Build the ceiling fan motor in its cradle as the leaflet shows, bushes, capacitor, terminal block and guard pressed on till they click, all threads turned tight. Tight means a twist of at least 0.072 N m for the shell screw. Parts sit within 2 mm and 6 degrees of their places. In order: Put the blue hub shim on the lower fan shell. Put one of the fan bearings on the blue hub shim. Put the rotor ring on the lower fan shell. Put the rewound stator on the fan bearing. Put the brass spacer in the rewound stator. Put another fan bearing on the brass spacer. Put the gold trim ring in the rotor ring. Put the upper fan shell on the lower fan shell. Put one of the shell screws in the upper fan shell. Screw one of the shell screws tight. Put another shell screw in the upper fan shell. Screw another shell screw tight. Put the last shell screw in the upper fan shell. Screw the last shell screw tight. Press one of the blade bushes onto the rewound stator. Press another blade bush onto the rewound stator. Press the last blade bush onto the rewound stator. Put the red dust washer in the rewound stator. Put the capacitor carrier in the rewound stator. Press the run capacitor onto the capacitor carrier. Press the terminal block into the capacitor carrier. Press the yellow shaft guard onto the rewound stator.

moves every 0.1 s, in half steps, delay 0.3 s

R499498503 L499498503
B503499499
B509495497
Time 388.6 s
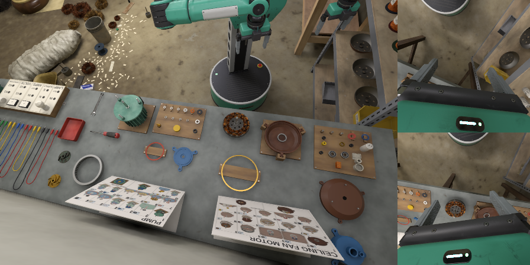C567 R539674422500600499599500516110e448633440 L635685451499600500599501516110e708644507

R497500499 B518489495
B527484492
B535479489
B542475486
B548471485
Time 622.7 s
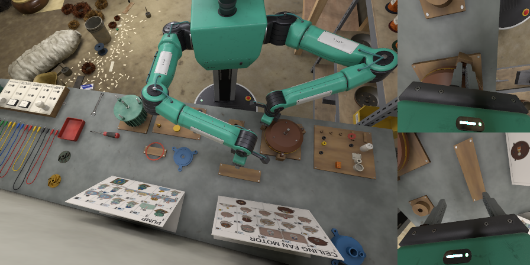C567 R523721309500600499463499407080e440654352 L561742360500600499569500573008e648663380

L502498504500560500510
L496498502501472497504
L496498500501412497500
L493498499500392500500e493506494
L496498500500416500500
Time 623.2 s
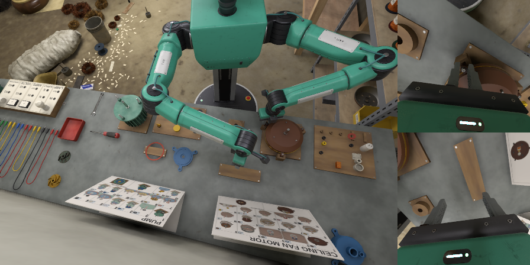C567 R523721309500600499463499407080e440654352 L562742360500600500597500525015e649662381

L496498502500460500500
L498498501
hold
hold
L496498500499468498500
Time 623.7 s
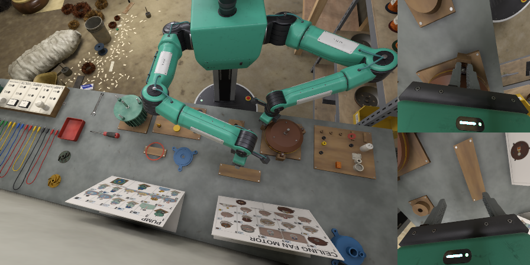C567 R523721309500600499463499407080e440654352 L561742360500600500566500575012e648663380

L495498498499436498500e492500492
L497498497500426500500
L497498499500432500488
L498498501500458500500
L498498501498484501500
hold
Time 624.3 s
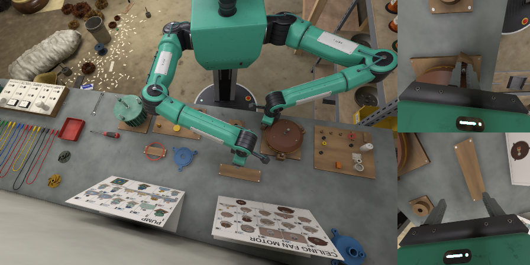C567 R523721309500600499463499407080e440654352 L561741359500600500534500594012e648663379

L498498501500506500500
L499498503500532500500e497492497
L500498504500560500500
L500498506499574498500
L500498506499576498500
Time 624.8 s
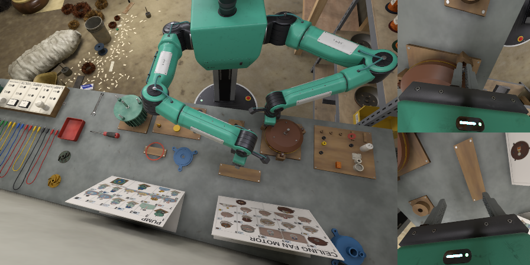C567 R523721309500600499463499407080e440654352 L561742359500600500520500598008e648663380

L500498504500576500500
L502498504500576500500e501494502
L502498504500576500500
L502498504500570500500
L501498502500544500500
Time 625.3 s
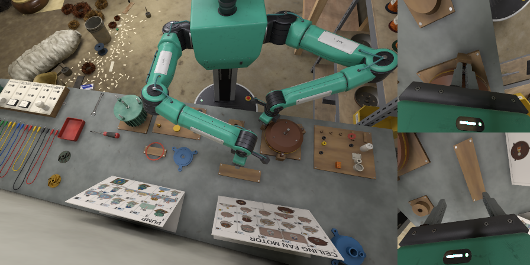C567 R523721309500600499463499407080e441654352 L561742360500600500573500569008e648663380

hold
hold
hold
L499498503500500500510
L499498503500500500506
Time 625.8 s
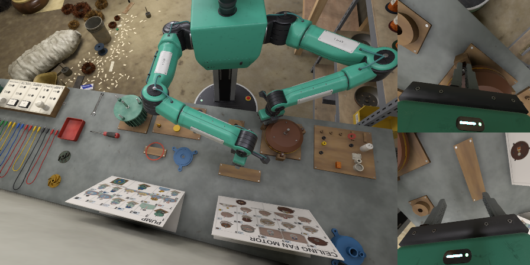C567 R523721309500600499463499407080e440654352 L562742360500600500596500527008e649662381

hold
hold
L498494501
L498486501
L501468502500486500500
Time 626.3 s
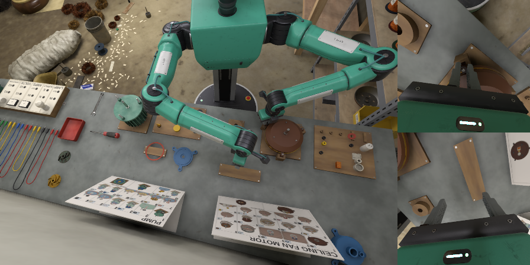C567 R523721309500600499463499407080e440654352 L562742360500600500596500527014e649662381

L506440500500460500500e509468516
L516426498499438498500
L528428495499426498500
L540440492500424500500
L552450489500422500500
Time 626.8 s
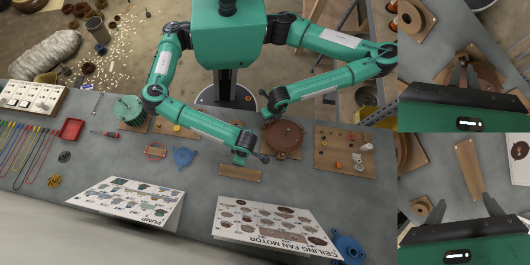C567 R523721309500600499463499407080e440654352 L564730360500600500585500552014e651657384

L562464487500422500500e538496556
L568478487500422500500e537500558
L568490487499424498500
L570502486499424498500
L570512486500422500500
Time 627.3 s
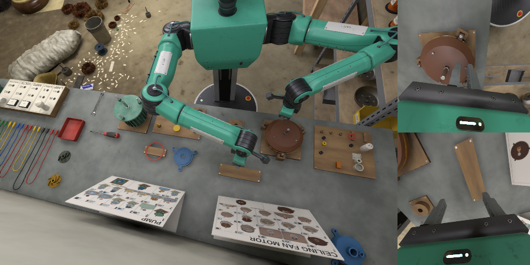C567 R523721309500600499463499407080e440654352 L578719357499600500535501594014e659655396

L568522487500422500500
L563532489499424498500
L556542490499424498500e511518528
L546556492499430498500e508518518
L534570494500444500500e504516509
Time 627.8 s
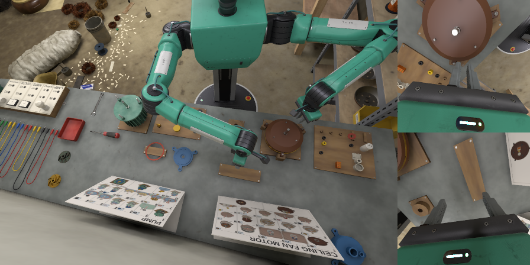C567 R523721309500600499463499407080e440654352 L599723353499600500456500590014e669661413

L521564498500466500500e503514503
L508536499497486499500
L499512503
L497502503
hold
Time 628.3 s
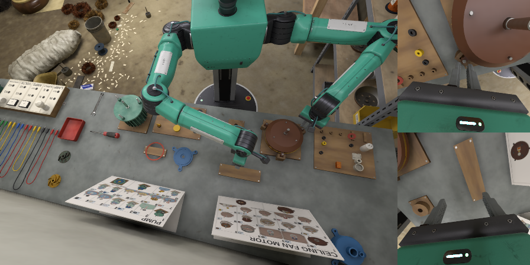C567 R523721309500600499463499407080e440653352 L607739351500600500422500563014e670665417

hold
L496500502
L497502503
L499506503
L499506503
L498504501
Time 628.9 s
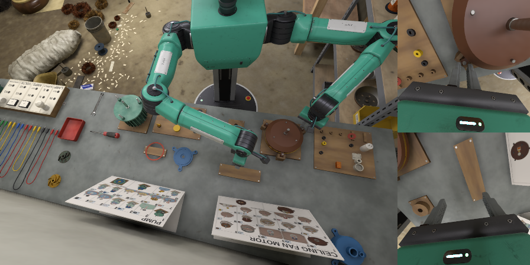C567 R523721309500600499463499407080e440654352 L607740351500600499422500563014e670666417

L498502501500500500486
hold
hold
hold
L499498503500506500500
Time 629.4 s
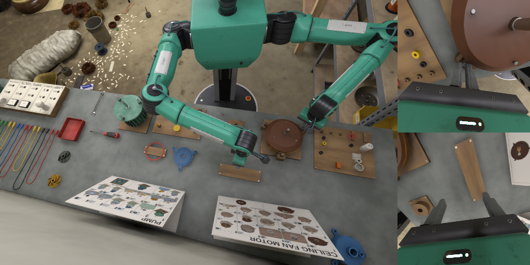C567 R523721309500600499463499407080e440654352 L607741351500600500422500563008e670666416

L500498500500532500500
L500498500500560500500
L501498497500572500500
L501498497500574500500
L501498497499576498500e497494493
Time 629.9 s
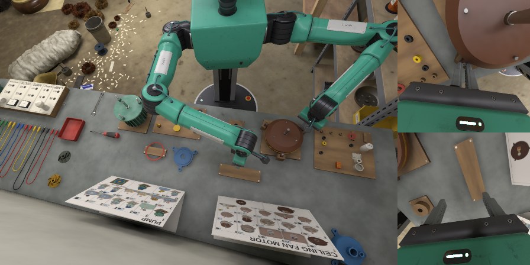C567 R523721309500600499463499407080e440654352 L607741351500600500439500579008e670666416

L499498498499576498500
L498498496500576500500
L498498496500570500500
L497498499500542500500
L498498501500516500500
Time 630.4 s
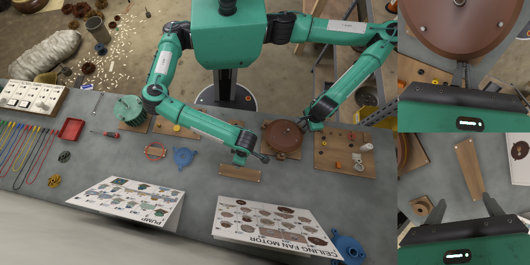C567 R523721309500600499463499407080e440654352 L608741350500600500506500600008e670666416

hold
hold
L498498501499500498510
L498498501499500498506
hold
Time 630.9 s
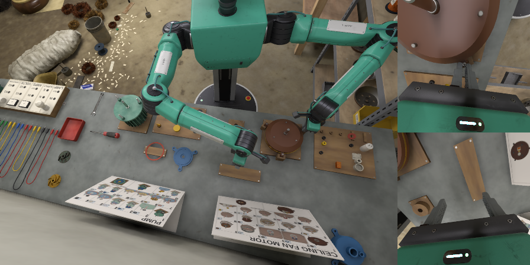C567 R523721309500600499463499407080e440654352 L608741350500600500525500597008e670666415

hold
hold
L499490503
L503484501500496500500
L524486495500476500500
L546492485498456501500
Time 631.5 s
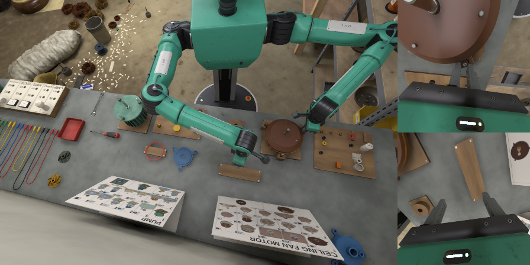C567 R523721309500600499463499407080e440654352 L608741349500600500525500597014e670666415

L556502483498444501500e507498523
L559510485500440500511
L556514483500440500500
L554518484500440500500
L554520484499442498500
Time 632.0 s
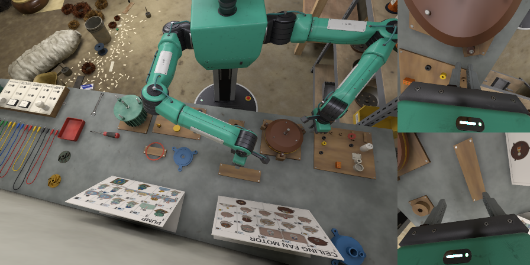C567 R523721309500600499463499407080e440654352 L618740346500600500491500600014e672666421

L550522486499446498500
L537522491500464500500
L524518495500484500500
L510510498
hold
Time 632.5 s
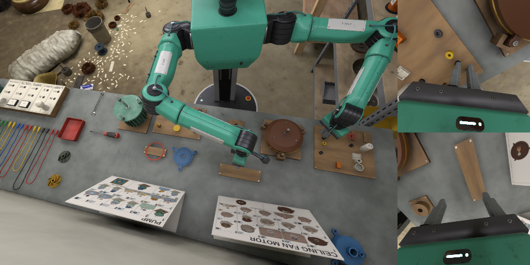C567 R523721309500600499463499407080e440654352 L633746342500600500441500581025e672669423

L496496502499500498500
L497496503
hold
hold
hold
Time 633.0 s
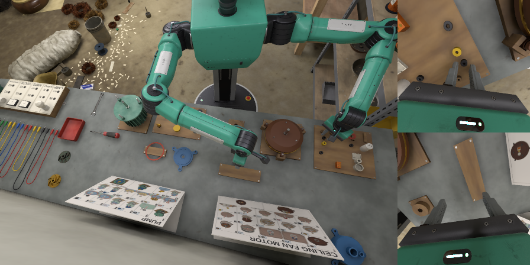C567 R523721309500600499463499407080e440654352 L635748341500600500438500579025e672669423

L498510501
L500522500
L500524500
L499518503
L497510503
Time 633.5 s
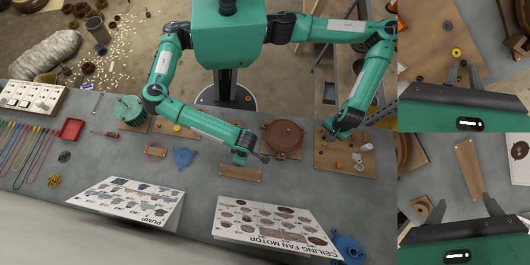C567 R523721309500600499463499407080e440654352 L635751341500600500438500579025e672669422

hold
L498498501
L498498501498500501476
hold
L499498503500500500500
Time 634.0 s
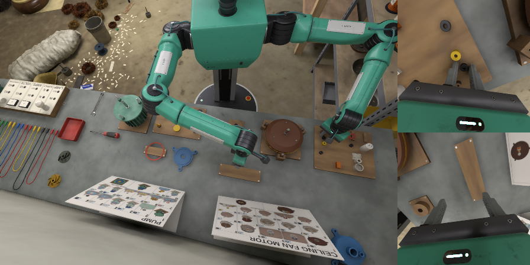C567 R523721309500600499463499407080e440654352 L635754341500600500438500579025e672670421

hold
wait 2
L498486501
L494470502
L472448501500498500500
L450432499500496500500e492480480
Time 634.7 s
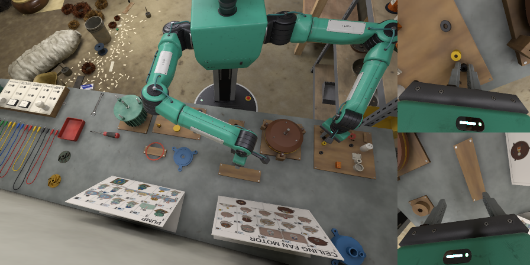C567 R523721309500600499463499407080e440654352 L635754341500600500438500579015e672670422

L432428498500494500500
L424432499500494500500
L421440498502494499500
L419444497502494499500
L417448498500492500500
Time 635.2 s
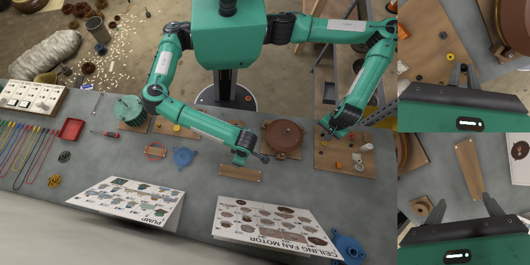C567 R523721309500600499463499407080e440654352 L624739341500600499436500576015e671665418

L413450499500492500500
L412454497500494500500e469466441
L410458496500494500500e463464437
L408464497500494500500e458468435
L406474498500494500500e453476433
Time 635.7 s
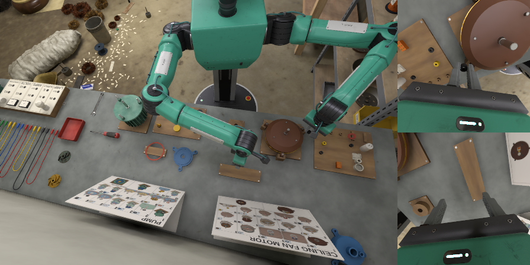C567 R523721309500600499463499407080e440654352 L601725339500600500431500572015e664658404

L403488497500494500500e448478431
L408510497498494501500e444486432
L430544499499496503500e456504447
L455566501501498502500e467524457
L479552502
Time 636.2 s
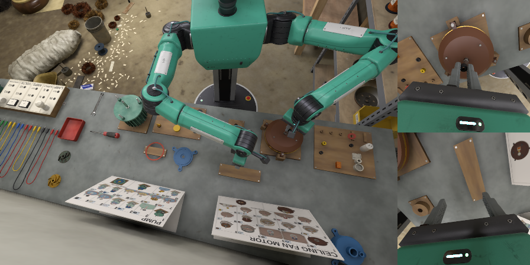C567 R523721309500600499463499407080e440654352 L576718337501600500427501568015e651651386

L494526502
L499508503
hold
hold
hold
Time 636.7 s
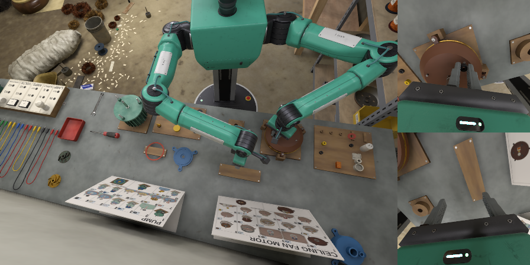C567 R523721309500600499463499407080e440654352 L568730337500600500426500567015e647655380

L497506503498498501500
L497512503
L496510502
L496506502
L497506503
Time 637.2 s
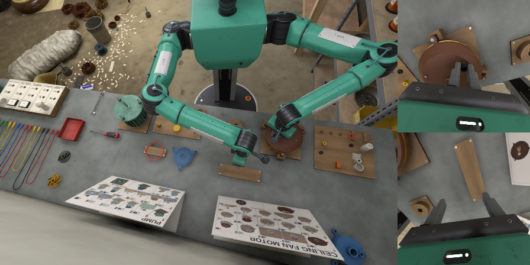C567 R523721309500600499463499407080e440654352 L567732337500600499425500566015e647655380

L499506503
L499504503
L498504501
L498502501
L499500503500500500510
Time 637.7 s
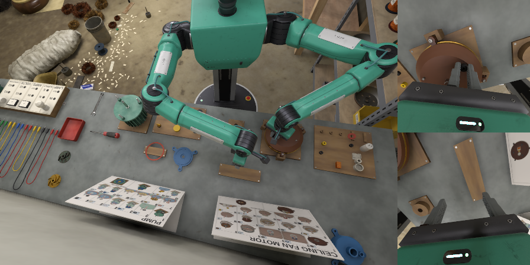C567 R523721309500600499463499407080e440654352 L567734337500600499425500566015e647656379

L499498503500500500508
hold
hold
L498496501
L498486501
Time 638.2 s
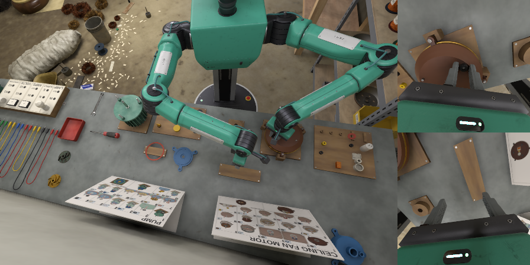C567 R523721309500600499463499407080e440654352 L567734337499600500425500566023e647657379

L499478503
L497482503
L497494503
hold
L498500501500500500477
hold
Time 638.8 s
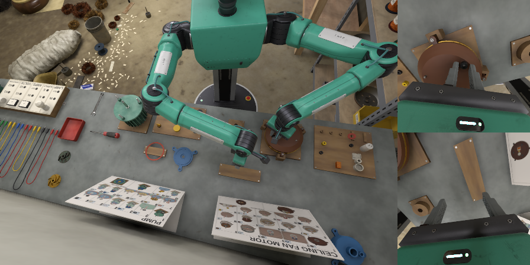C567 R523721309500600499463499407080e440654352 L567731337499600499425500566023e647656380

hold
hold
hold
L499502503
L499508503
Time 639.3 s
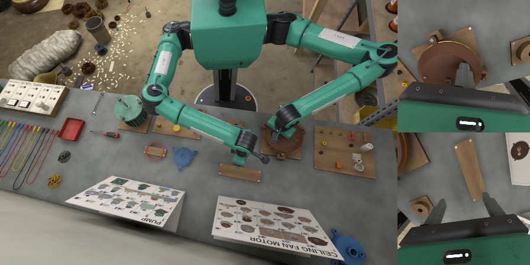C567 R523721309500600499463499407080e440654352 L567732337499600500425500566000e647656380

L499514503
L499516503
L499526503
L499532503
L498532501
hold
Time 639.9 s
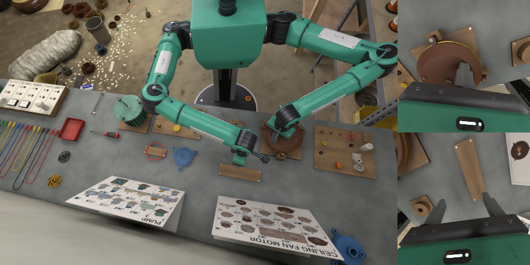C567 R523720309500600499463499407080e441654352 L567733337499600499425500566000e647657380

L499534503
hold
hold
hold
L499508503e497494499
L501480502
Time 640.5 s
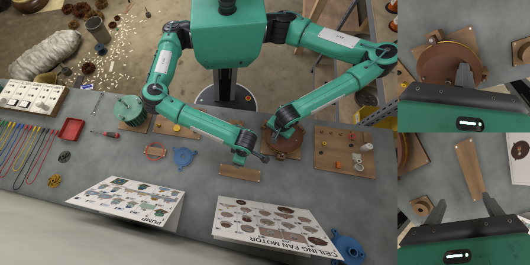C567 R523721309500600499463499407080e441654352 L567733337500600499425501566000e647657379

L511442500
L526410500
L555420501
L579446498499500498525
L595474493e546506559
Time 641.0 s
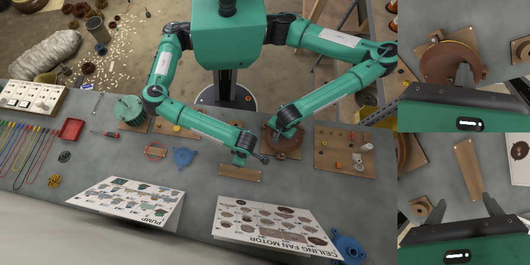C567 R523721308500600500463500407080e440654352 L569725336499600500425500566000e649652383

L598494492e543514558
L599508494e541524557
L597516494e535524553
L597524494e529522549
L596528493
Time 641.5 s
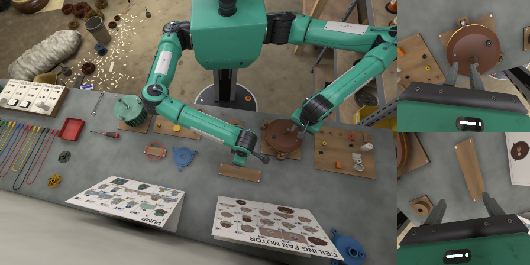C567 R523721309500600499463499407080e440654352 L593716335499600499425500566025e662655400

L595532493500502500500
L593534494
L593536494
L593540494
L591542495
